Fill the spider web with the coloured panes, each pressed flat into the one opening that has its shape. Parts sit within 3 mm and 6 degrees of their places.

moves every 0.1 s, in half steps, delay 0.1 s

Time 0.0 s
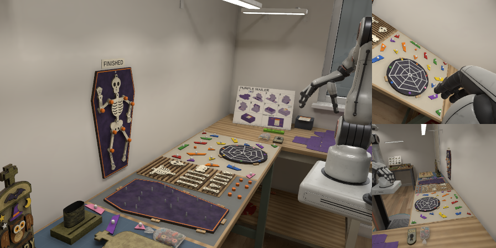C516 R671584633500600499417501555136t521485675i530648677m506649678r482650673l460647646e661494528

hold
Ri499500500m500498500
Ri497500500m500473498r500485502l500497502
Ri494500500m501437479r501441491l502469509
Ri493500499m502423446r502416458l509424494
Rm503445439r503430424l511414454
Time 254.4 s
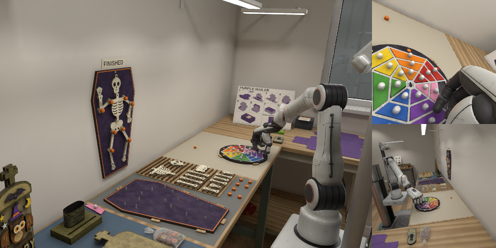C516 R610656656500600500455500589009t524545655i525589657m509561604r486558589l469556582e635553533

R463430443500492500500m500501501r500500503l501499501
R444440417498486500500
R433458399498484500500r500500502
R426478394498482500500
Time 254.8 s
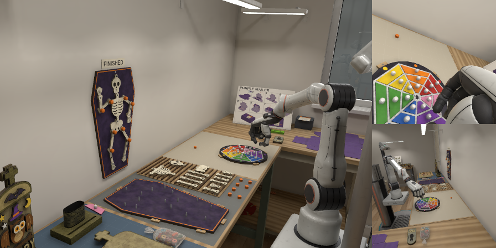C516 R603642645500600501450500586008t524546655i525589657m509562605r486557593l469555585e636550519

R424492390498482500500
R422500392496482500500
R423500396496482502500
R419500399496482502500
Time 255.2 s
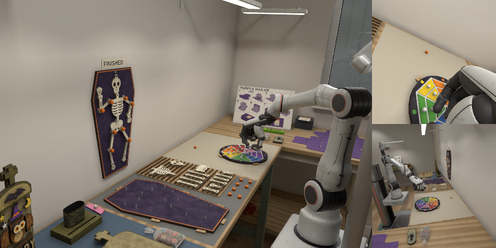C516 R587639621501600501439500579008t524546655i525589657m509562605r486557594l470555585e640551501

R417500399498482500500
R411500399498482500500
R409500404496484502500
R408502408496484502500
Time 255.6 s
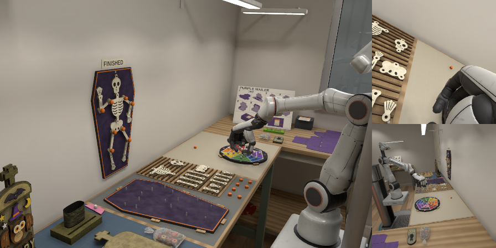C516 R570639600501600502430500571008t524546655i525589657m509562605r486557594l470555585e648553492

R406500408496482502500
R402500410496482502500
R400500416496484502500
R396500417496484502500
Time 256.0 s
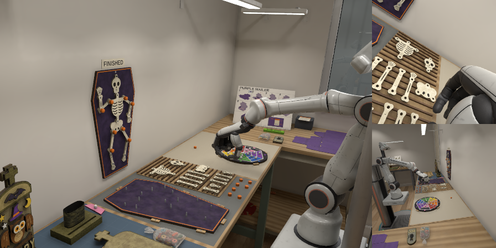C516 R551638580502600501422501562008t524546655i525589657m509562605r486557594l470555585e655554496

R394500419496484504500
R391500421498484504500
R391500427498484502500
R389500429496484502500
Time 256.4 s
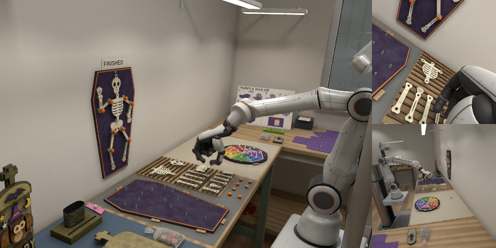C516 R528638562501600501415501553008t524546655i525589657m509562605r486557594l470555585e650551506

R388502432496484504500
R386500432498484504500
R388500438498484504500
R382500438498486504500
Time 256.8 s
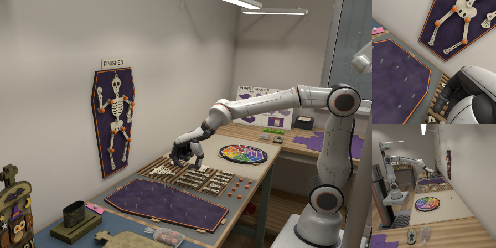C516 R504638547502600501410501543008t524546655i525589657m509562605r486557594l470555585e634550513

R382500440498486504500
R382500440498486504500
R383500444498486504500
R381500444498486504500
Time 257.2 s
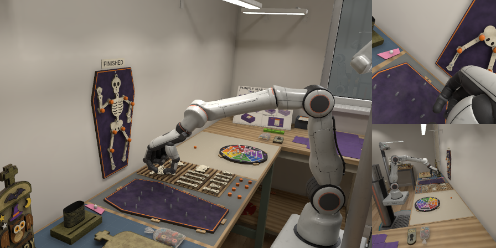C516 R479638534502600501406501533008t524546655i525589657m509562605r486557594l470555585e613553515

R381498446498486504500
R379502446498486504500
R379508448498486504500
R387520452498486504500
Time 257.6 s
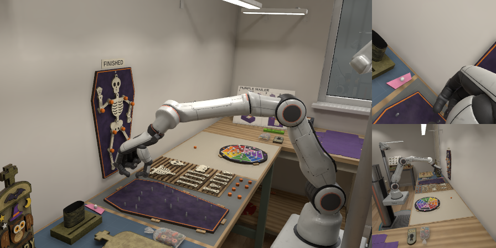C516 R454638521502600500403502523008t524546655i525589657m509562605r486557594l470555585e589564514

R396534457498488504500
R412546464498490504500
R433554474498492504500
R456552482
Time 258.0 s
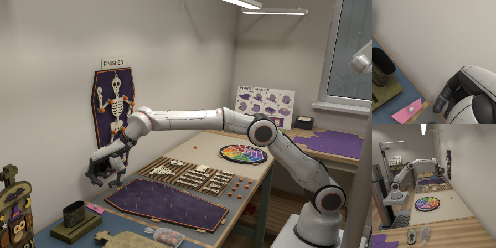C516 R432645511502600500401502514008t524546655i525589657m509562605r486557594l470555585e568582512

R481538492
R496520498
R500508502
hold
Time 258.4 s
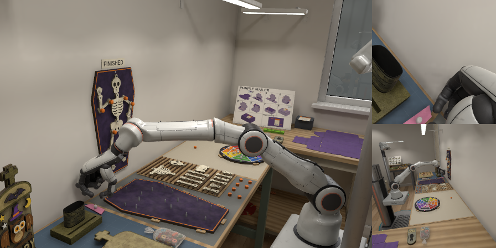C516 R426654509501600500401501512008t524546655i525589657m509562605r486557594l470555585e563589511

R502500500
hold
R502502498
R501512492500498502500
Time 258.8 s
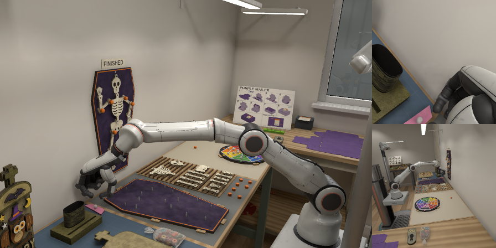C516 R426654509500600500401500512008t524546655i525589657m509562605r486557594l470555585e563589511

R503520486
R502522482
R503522484500500500500i500499499
R503520490t501502499i501496498m500500498r500500498l501501499
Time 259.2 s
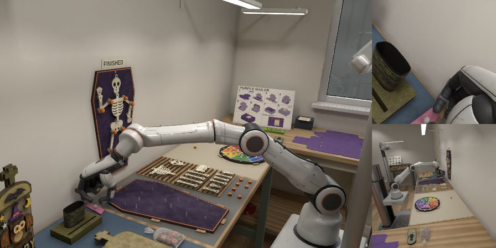C516 R426658506500600500401500511008t524546655i525589657m509562605r486557594l470555585e563589510

R504516496t500503500i500496500m500500501r500499500l501500500
R502510500t500501499i500498499m500500499r500500499l500500499
R502504502t500500501i500500501m500500501r500500501l500500501
R502500502t500499500i500499500
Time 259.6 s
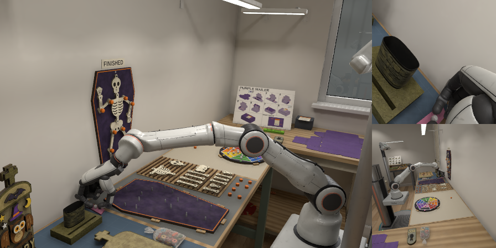C516 R426662505500600500401500511004t524548654i525585656m509562605r486557593l470555584e563589510

Rt500502499i500497499m500500499r500500499l501500499
Rt500503499m500500495r500500496l501501496
Rt501504499i501496499
Rt500503499m500500495r500500496l501501496
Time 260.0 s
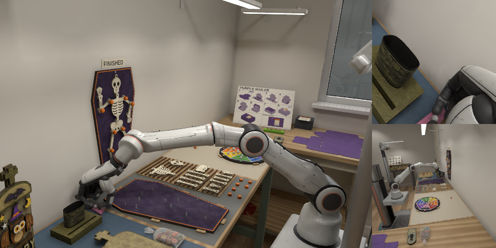C516 R426663505500600500401500511002t524549654i526583655m509562603r486557592l470556583e563589510

Rt500499501i500501502m499500505r500500504l500499503
Rt500499501i500501501r500500504
Rt500501500i500499500m500500502r500501501l500500501
Rt500503499i500497499m500500496r500500496l501501496
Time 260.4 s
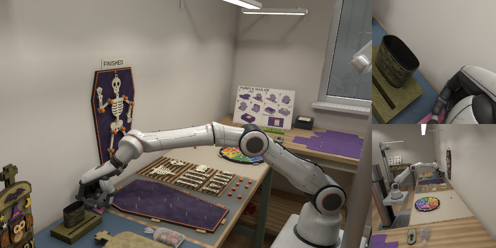C516 R426663505500600500401500511001t525550654i526582656m509561604r486557593l470555583e563589510

Rr500500496
Rm500500495r500500496l501501496
Rm500500496r500501496l500501497
Rt500503499m500500496r500501496l500501497
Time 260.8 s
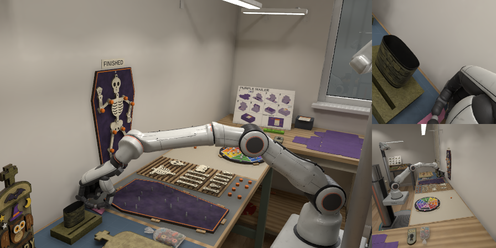C516 R426663505500600500401500511000t525551654i526581656m509561599r486557588l470557579e563589510

Ri500498499m500501496r500501497l500501497
Rr499501497
Rm500501497
R506496501i500497499m500501498r499502498l500500499
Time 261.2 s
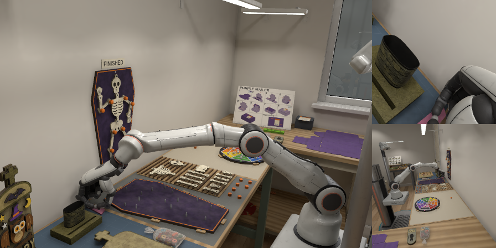C516 R426663505500600500401500511000t524552654i526581656m509562594r486558584l470558575e563589510

Rm500501498
Rr500502498l500501499
Rt501503499m500500499
hold
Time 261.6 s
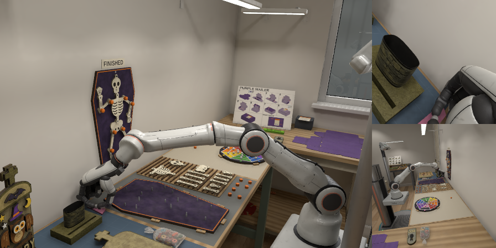C516 R426663505500600500401500511000t524552654i526581656m509563592r485560582l469558574e563589510

R502492500t501504499m500500499r500500499l501500499
R502482500t500504499m500501499
R504468500i501496499m500501498r500500498
R504448502r500501499l500500499
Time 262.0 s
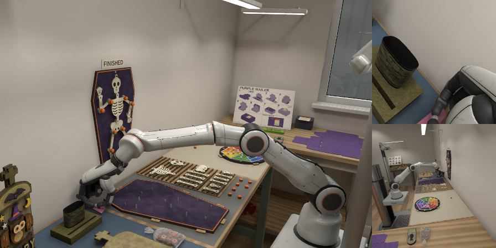C516 R426661505500600500401500511000t525552654i526581656m509564591r486560581l469559573e563589510

R508436505500502500500
R521432514500508500500
R541438529500516500500
R564456545500526500500
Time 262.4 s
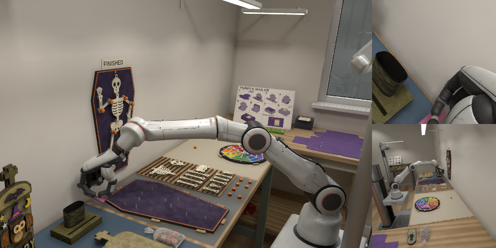C516 R428649506500600500401500514000t524552654i526580656m509564589r486561580l469559572e566585510

R583474559500536500500
R598488570500542498500
R607496575502546498500
R609500579502546498500
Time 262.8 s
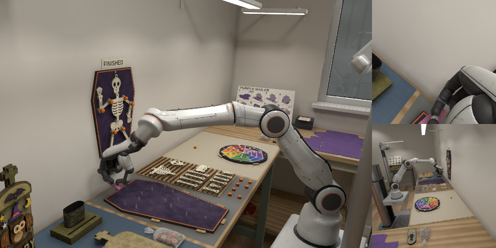C516 R444643518499600499408499538000t524552654i526580656m509564589r486561580l469559572e581569512

R607498579502546496500
R608500581502548496500
R607500579502548496500
R605500579502548496500
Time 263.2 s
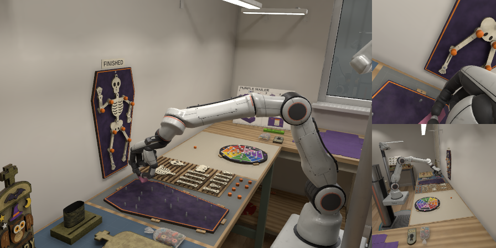C516 R467643536498600499427499568000t524552654i526580656m509564589r486561580l469559572e598559513

R606500583502548496500
R608500585502548496500
R606500583502548496500
R604500585502550496500
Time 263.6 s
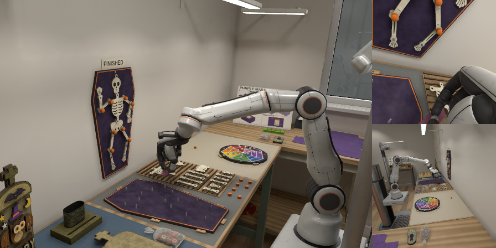C516 R489643554497600499455499589000t524552654i526580656m509564589r486561580l469559572e610554515

R602500585500550496500
R602500587500550496500
R602500589502550496500
R600502590502550496500
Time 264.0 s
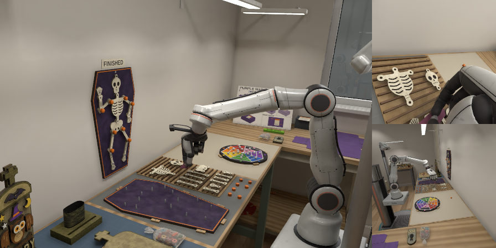C516 R511643572497600499490500599000t524552654i526580656m509564589r486561580l469559572e618552516

R598500592500550496500
R596500592500550496500
R596500592502550496500
R595502594502550496500
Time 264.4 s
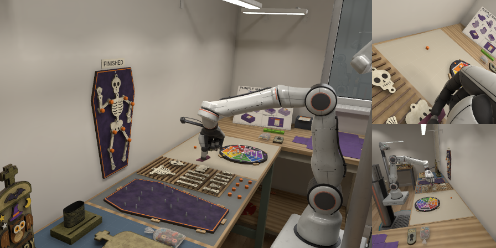C516 R531643592498600499527501596000t524552654i526580656m509564589r486561580l469559572e621552519

R593500596502552496500
R593500598500552496500
R593502598500552498500
R591502600502552498500
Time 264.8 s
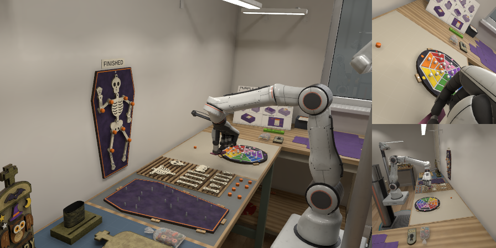C516 R551643613499600500560501580000t524552654i526580656m509564589r486561580l469559572e618553525

R589500599502552496500
R589500601502552496500
R587502601502552498500
R587502603500552498500
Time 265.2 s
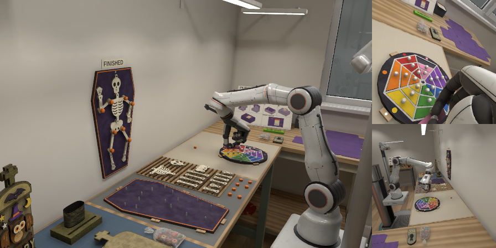C516 R570643635499600500586501551000t524552654i526580656m509564589r486561580l469559572e613557538

R586506605500552498500
R585516603502552498500
R583528599502550498500
R574538590502544500500
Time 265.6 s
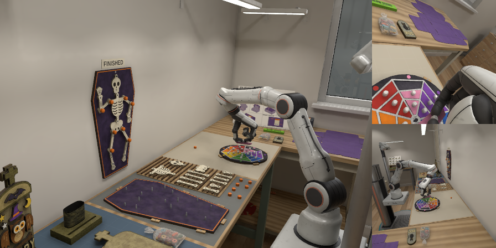C516 R588644657500600500599500514000t524552654i526580656m509564589r486561580l469559572e608569559

R565544581500538500500
R549536560502530498500
R534526541502522498500
R516512521502510500500
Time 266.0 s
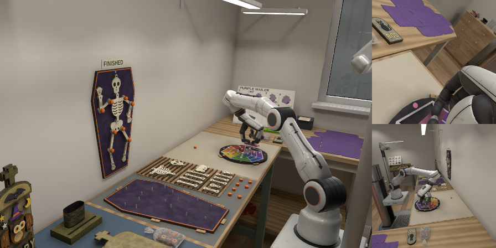C516 R602653675500600499599500484000t524552654i526580656m509564589r486561580l469559572e608588579

hold
hold
Rt501504498r499500499
hold
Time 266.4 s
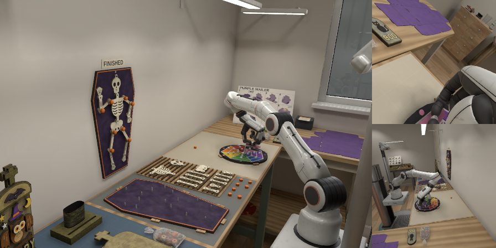C516 R604654678500600500598500480000t524552654i526580656m509564589r486561580l469559572e608593583

R500498498
hold
R498498496
hold
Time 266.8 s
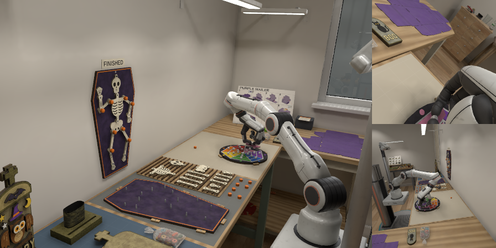C516 R604655678500600500598500480000t525552654i526580656m509564589r485561579l468559572e608593583

hold
hold
R501504494500502500500
R503512492500504498500
R503516494
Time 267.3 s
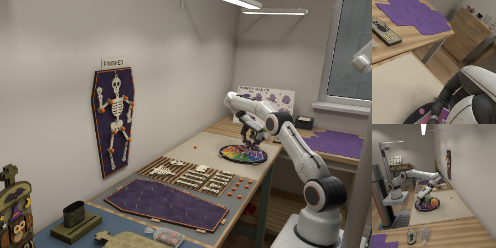C516 R603655677500600500598500479000t525552654i526580656m509564589r485561579l468559572e608593583

R500516496
R500514496
R500510498
R502510498
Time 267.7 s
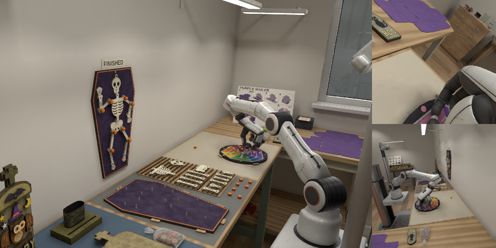C516 R604659676501600500598499478000t525552654i526580656m509564589r485561579l468559572e608593582

R502512498
hold
R500506498
hold
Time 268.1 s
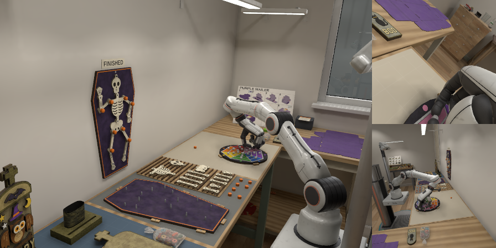C516 R604660677501600500598499478000t525552653i526580656m509564589r485561579l468559572e608593582

hold
R500502496t501502500i500498499
R500498496t500499500i500499500
R500496498i500501500
Rt500498500i500502500
R500498498t500498500i500502500
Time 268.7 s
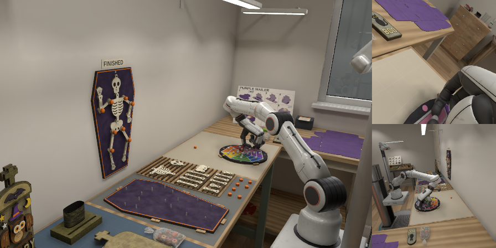C516 R604660676501600500598499478001t525551654i526581656m509564589r485561579l468559572e608593582

Rt500497500i500503500
Rt500497500i500503500
hold
hold
R500492498
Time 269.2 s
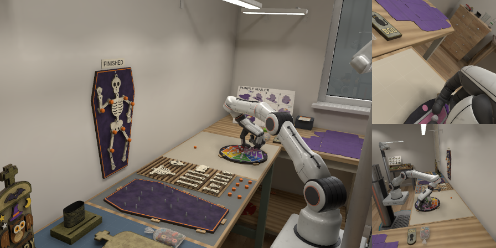C516 R604660676501600500598499478006t524547653i526585656m509564589r485561579l468559572e608593582

R500486498
R502480498i499502500m500498506r501498505l500498504
R502480498t500504501i499498501m500498516r501496515l501496512
R500482496t500506501i500496501
